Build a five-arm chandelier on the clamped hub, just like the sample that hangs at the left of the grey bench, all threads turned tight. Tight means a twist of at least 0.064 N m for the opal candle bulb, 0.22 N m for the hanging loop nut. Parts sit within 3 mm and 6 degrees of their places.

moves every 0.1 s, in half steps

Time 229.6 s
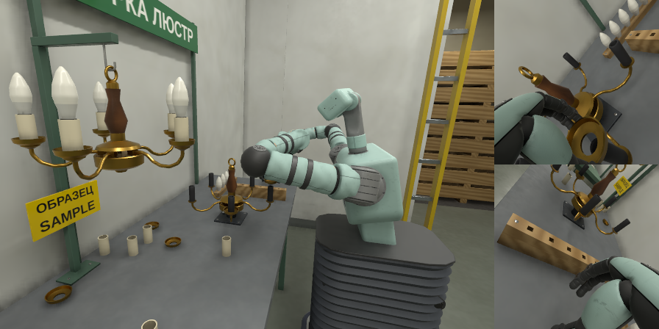C514 R542597600500600500428500430046t513510605i520568605m505568606e625538597 L526578490499600500592501462051t513493604i520429606m506430605e507542418

L502506498502500502500
L502512498
L502516498
L502516498
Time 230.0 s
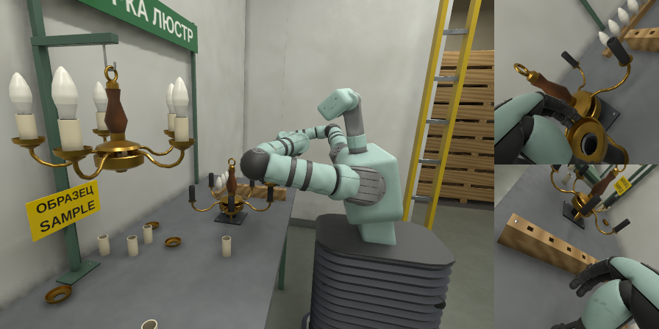C514 R542597600500600500428500430046t513510605i520568605m505568606e625538597 L526581490498600501592502462051t513493604i520429606m506430605e507544418

L502520496
L502538496e494546503
L502554498e495562507
L502556498
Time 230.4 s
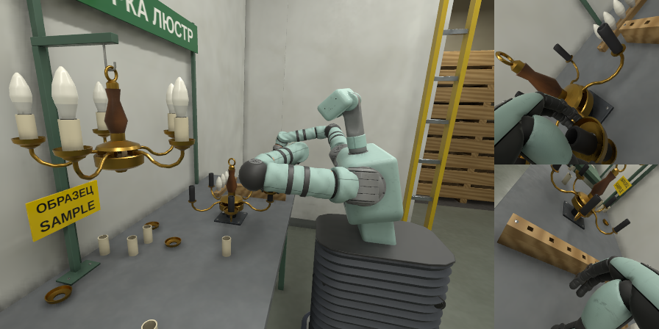C514 R542597600500600500428500430046t513510605i520568605m505568606e625538597 L526591490498600501592502462051t513493604i520429606m506430605e506552419

L502548498
L502530498
L502512498
L502504498
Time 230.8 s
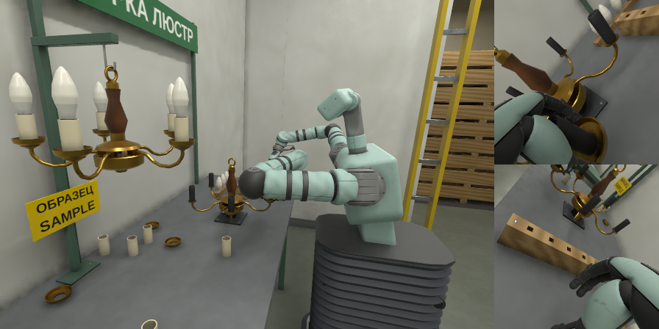C514 R542597600500600500428500430046t513510605i520568605m505568606e626538597 L526597490498600501592502462051t513493604i520429606m506430605e506559419

hold
hold
Lt500492500i499503499m500504499
Lt500497500i500501500m500501500
Lt500501500i500499500m500499500
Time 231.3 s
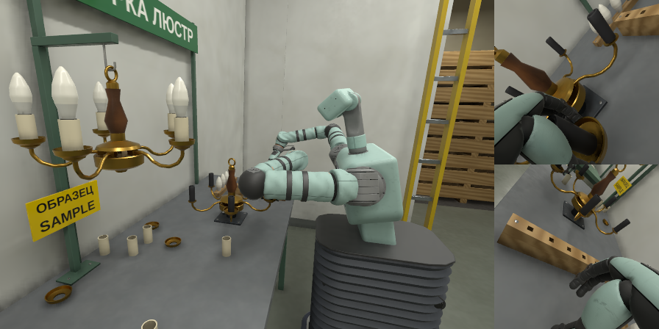C514 R542597600500600500428500430046t513510605i520568605m505568606e625538597 L526597490498600501592502462052t513494604i520429605m506430605e506559419

Lt500501500i500499500m500499500
L502496498t500502500i500498500m500498500
Lt500502500i500497500m500497500
Lt500506500i500494500m500493500
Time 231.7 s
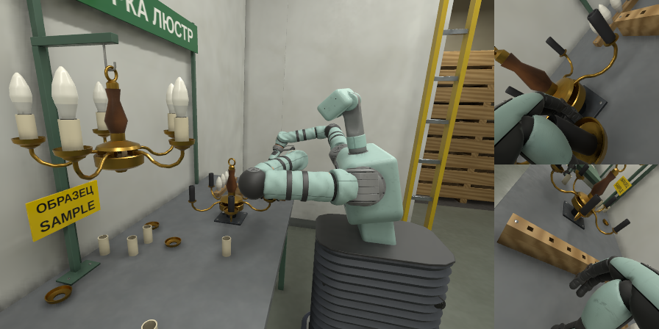C514 R542597600500600500428500430046t513510605i520568605m505568606e625538597 L526597490498600501592502462058t513496604i520426606m506427605e506559419

Lt500508500i500492500m500491500
Lt500506500i500494500
hold
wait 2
L502496496
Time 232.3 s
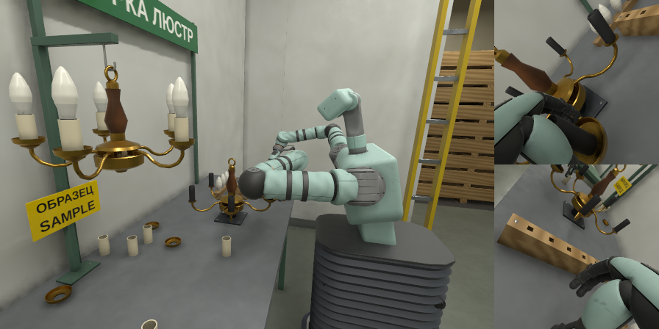C514 R542597600500600500428500430046t513510605i520568605m505568606e625538597 L526597490498600501592502462072t513503604i520419606m506419605e506559419

L502484496
L502468498
L502444500e502462502
L502424496t500497500i500502500m500503500e504448498
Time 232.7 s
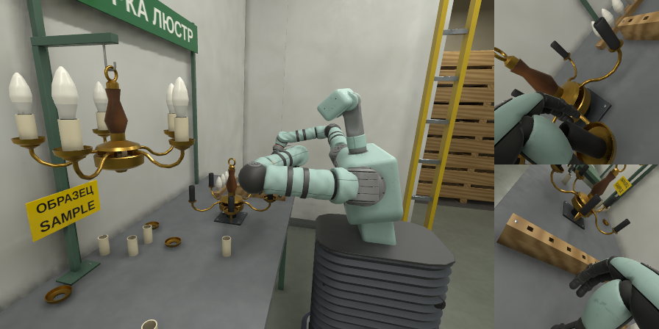C514 R542597600500600500428500430046t513510605i520568605m505568606e626538597 L526591490498600501592502462072t513503604i520419606m506419605e506553419

L497424486t500491500i500507500m500509500e504448483
L487432471t500488500i500511500m500512500e504460465
L472442445t500489500i500511500m500511500e503482431
L460454422500498500500t500495500i500503500m500505500e506498407
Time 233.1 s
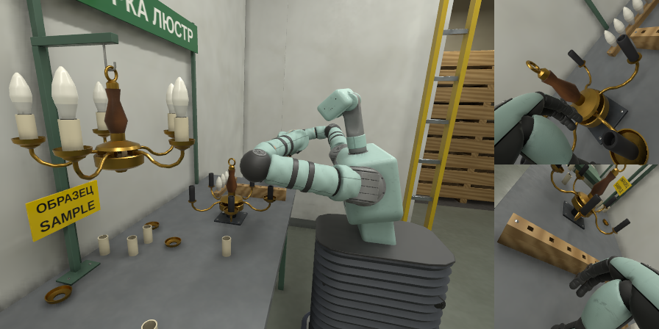C514 R542597600500600500428500430046t513510605i520568605m505568606e625538597 L523576483498600501592502462051t513493604i520429606m506430605e507544410

L452468408t500496500i500503500m500503500e513516396
L450478405498498498500t500497500m500502500e519530391
L450484403t500499500m500501500e527540393
L452490403498498500500t500498500m500502500e536544398
